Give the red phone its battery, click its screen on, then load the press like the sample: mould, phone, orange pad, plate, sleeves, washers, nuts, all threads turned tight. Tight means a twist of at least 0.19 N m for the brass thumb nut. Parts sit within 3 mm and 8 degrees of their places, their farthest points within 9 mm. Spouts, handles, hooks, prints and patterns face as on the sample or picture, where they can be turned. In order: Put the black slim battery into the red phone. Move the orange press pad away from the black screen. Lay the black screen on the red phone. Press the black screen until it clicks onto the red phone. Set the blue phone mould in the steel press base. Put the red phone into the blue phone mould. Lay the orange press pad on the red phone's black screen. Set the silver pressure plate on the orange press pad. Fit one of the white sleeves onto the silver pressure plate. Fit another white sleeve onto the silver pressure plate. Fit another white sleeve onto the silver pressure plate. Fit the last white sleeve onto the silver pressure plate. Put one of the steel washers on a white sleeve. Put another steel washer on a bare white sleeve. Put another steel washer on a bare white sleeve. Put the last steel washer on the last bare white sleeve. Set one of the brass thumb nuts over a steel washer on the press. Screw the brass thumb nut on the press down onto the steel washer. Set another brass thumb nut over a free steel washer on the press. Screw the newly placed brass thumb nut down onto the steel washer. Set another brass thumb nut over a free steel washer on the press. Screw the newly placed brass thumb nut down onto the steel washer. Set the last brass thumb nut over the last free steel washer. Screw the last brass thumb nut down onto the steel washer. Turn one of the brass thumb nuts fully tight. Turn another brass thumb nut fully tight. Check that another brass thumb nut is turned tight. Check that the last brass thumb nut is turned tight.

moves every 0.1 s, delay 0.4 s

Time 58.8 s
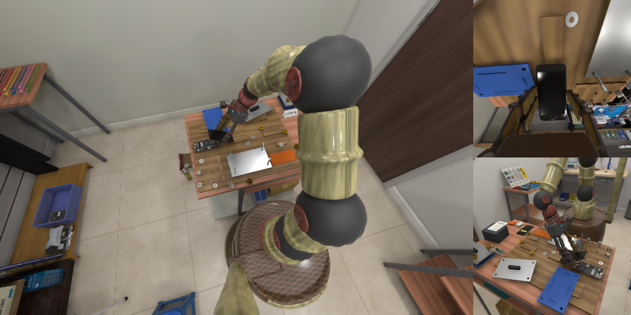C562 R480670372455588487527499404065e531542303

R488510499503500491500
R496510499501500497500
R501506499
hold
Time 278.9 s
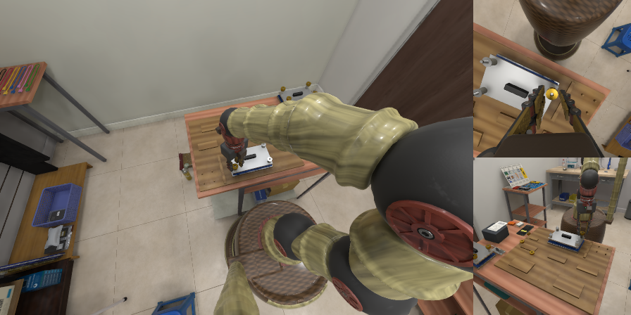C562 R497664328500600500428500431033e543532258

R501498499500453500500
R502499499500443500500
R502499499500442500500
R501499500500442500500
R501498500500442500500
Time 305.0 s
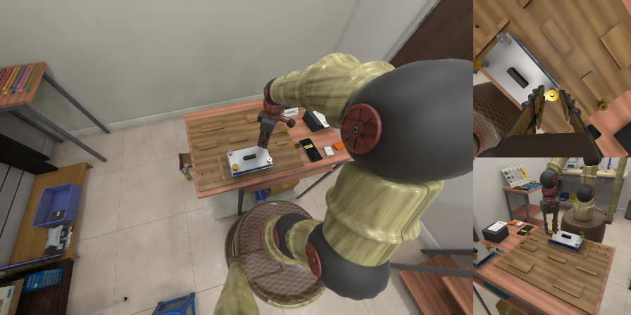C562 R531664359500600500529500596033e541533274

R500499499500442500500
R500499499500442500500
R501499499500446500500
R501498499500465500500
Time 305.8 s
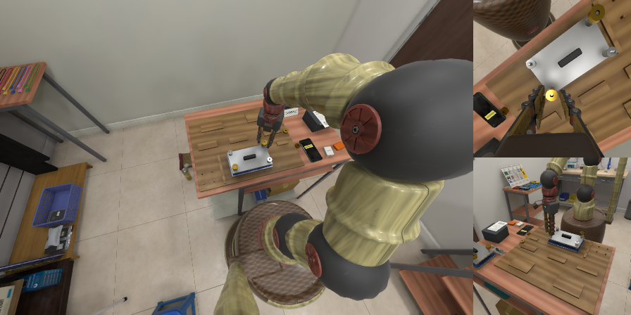C562 R531664358500600500402500521033e541533274

hold
hold
hold
hold
hold
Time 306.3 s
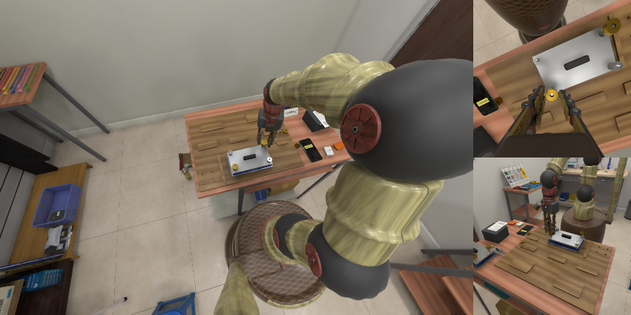C562 R531664358500600500400500509033e541533275

hold
hold
hold
R501499499500500500490
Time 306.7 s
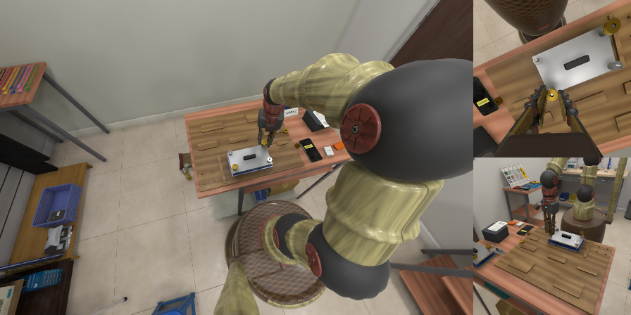C562 R531664358500600500400500509026e541533275

hold
R501499499500504500500
R501499499501523500500
R501499499501544500500
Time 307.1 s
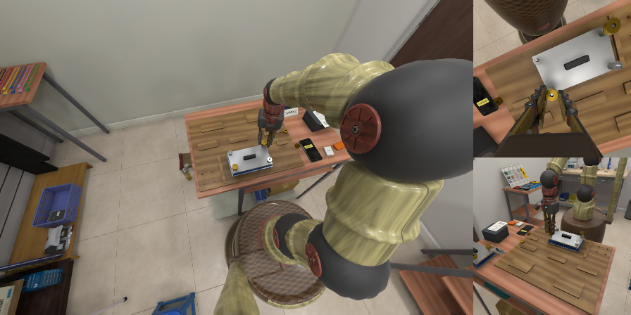C562 R531664358500600500400500509025e541533274

R501499499500556500500
R501499499500558501500
R501499499500558501500
R501499499500558500500
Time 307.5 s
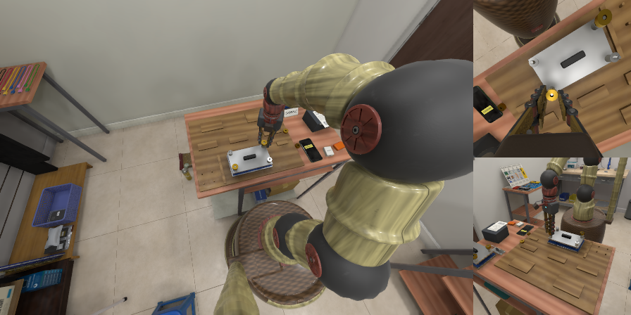C562 R531664358500600500405500530025e541533274

R501499499500558500500
R501499498500558501500
R501499498500559500500
R501499498500559500500
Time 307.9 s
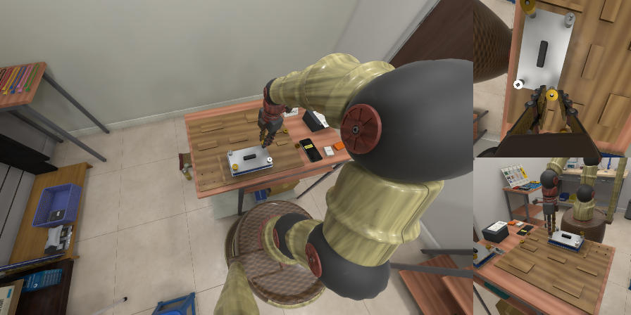C562 R531664359500600500458500591025e541533274

R501499498500558500500
R501499498500558500500
R501499498500558500500
R501499498500558500500
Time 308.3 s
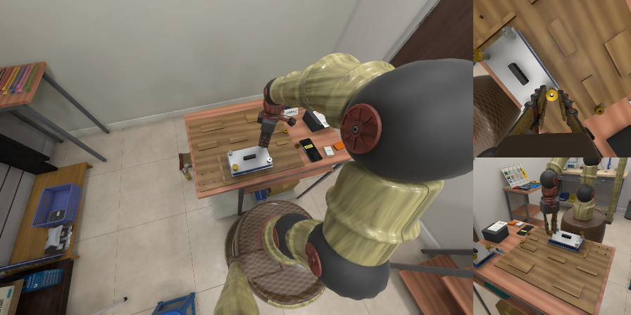C562 R531664358500600500539500592025e541533274

R500498498500558500500
R500498498500558500500
R500498498500558500500
R500498498500558500500
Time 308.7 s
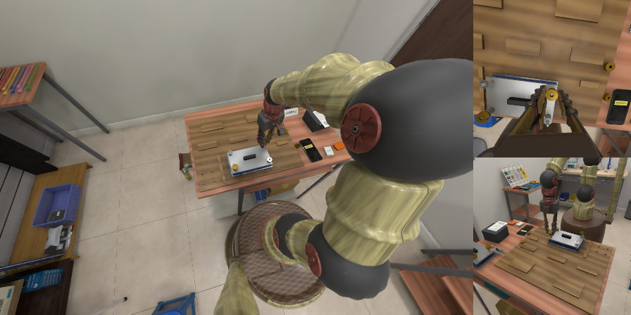C562 R532664358500600500594500533025e541533274

R500498499500559500500
R500498499500559500500
R500498499500558500500
R500498499500558500500
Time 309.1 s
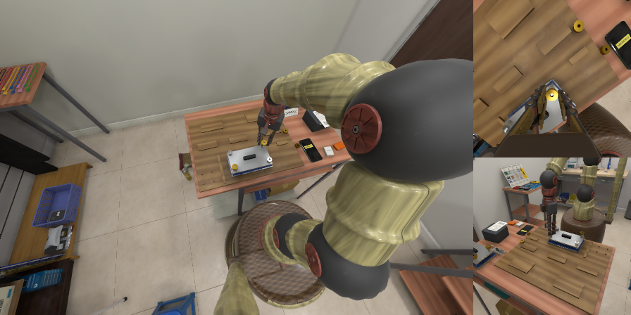C562 R531664358500600500588500452025e541533274

R500498499500558500500
R500498499500558500500
R500498499500558500500
R500498500500558500500
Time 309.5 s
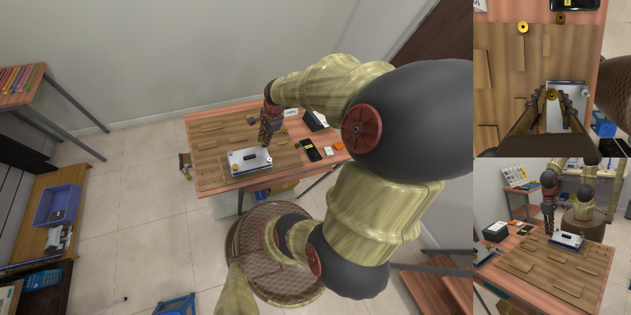C562 R532664358500600500523500403025e541533274

R500498500500558500500
R501498500500555500510
R501498500500535500509
R501498500500514500500
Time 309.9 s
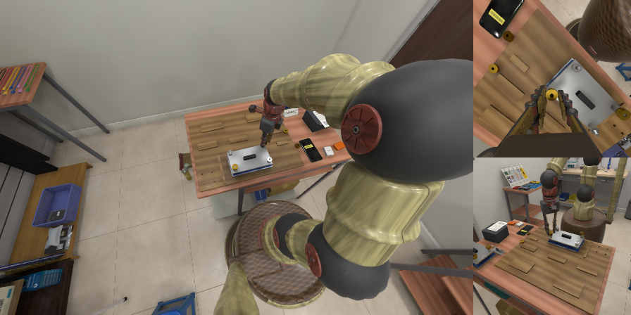C562 R531664358500600500443500418025e541533274

hold
R501499499
hold
hold
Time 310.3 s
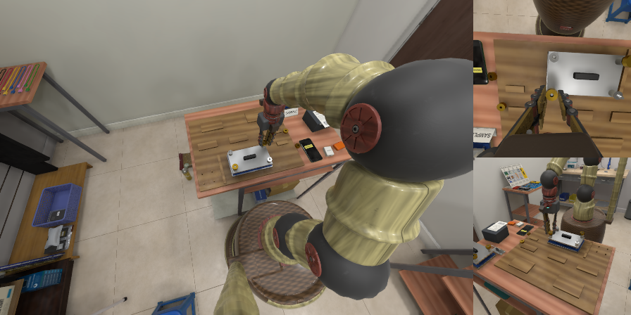C562 R531664358500600500406500466025e541533275

hold
R501498499500477500500
R501498499500454500500
R501499499500442500500
R501499499500442500500
